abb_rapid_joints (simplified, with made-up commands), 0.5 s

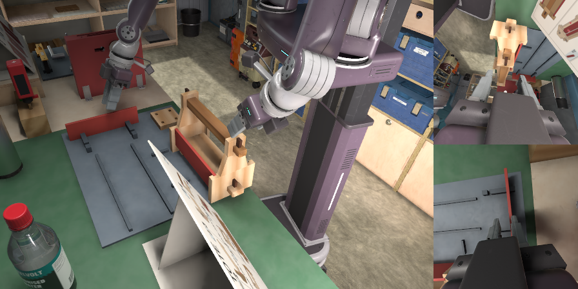R joints -8 60 16 69 21 11 -28, 626 -91 111, 39 13 -91, 28 -96 -1, 25. L joints 42 15 40 97 39 54 29, 349 297 250, 13 -57 -81, 98 22 1, 56. Torso joints 876. Camera 594 810 656, -26 -73 -63, -95 30 4
T_ROB_R: MoveAbsJ [-8.3,60.4,16.4,69.0,21.4,10.8,-28.1], v10, fine, tool0;
T_ROB_R: g_MoveTo 25.2;
T_ROB_L: MoveAbsJ [42.4,15.1,39.7,97.5,39.2,54.3,28.9], v10, fine, tool0;
T_ROB_L: g_MoveTo 56.1;
Set_torso [875.7];

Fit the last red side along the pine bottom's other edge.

T_ROB_R: MoveAbsJ [-8.2,62.6,13.2,71.0,12.7,8.0,-17.0], v30, fine, tool0;
